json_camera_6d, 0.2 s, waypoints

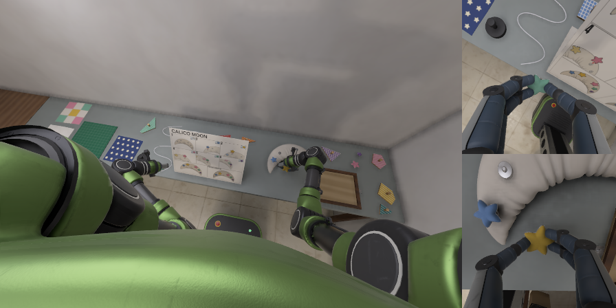R 329 83 993, 1 34 94, 100 8 -4, 24, tips 0 -22 144, 12 17 147, -12 21 145. L -371 73 867, -9 9 99, 97 -21 10, 14, tips 0 16 145, 12 -15 146, -12 -15 146. Base. Head 11 64. Camera 985, 0 -44 -90
{"right": {"position": [0.329, 0.083, 0.993], "rotation": [0.089, -0.937, 0.338, 0.996, 0.080, -0.041], "gripper": 0.024, "thumb": [0.000, -0.022, 0.144], "index": [0.012, 0.017, 0.147], "middle": [-0.012, 0.021, 0.145]}, "left": {"position": [-0.371, 0.073, 0.867], "rotation": [-0.218, -0.973, 0.073, 0.972, -0.210, 0.104], "gripper": 0.014, "thumb": [0.000, 0.016, 0.145], "index": [0.012, -0.015, 0.146], "middle": [-0.012, -0.015, 0.146]}, "base": [0.000, 0.000, 0.000], "head": [0.193, 1.119]}

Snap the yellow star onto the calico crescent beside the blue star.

{"right": {"position": [0.319, 0.052, 0.960], "rotation": [0.199, -0.923, 0.329, 0.979, 0.173, -0.105], "gripper": 0.009, "thumb": [0.000, 0.002, 0.134], "index": [0.012, -0.007, 0.136], "middle": [-0.012, 0.005, 0.140]}, "left": {"position": [-0.371, 0.073, 0.867], "rotation": [-0.218, -0.973, 0.073, 0.972, -0.210, 0.103], "gripper": 0.000, "thumb": [0.000, 0.002, 0.140], "index": [0.012, -0.004, 0.142], "middle": [-0.012, -0.004, 0.142]}, "base": [0.000, 0.000, 0.000], "head": [0.193, 1.119]}
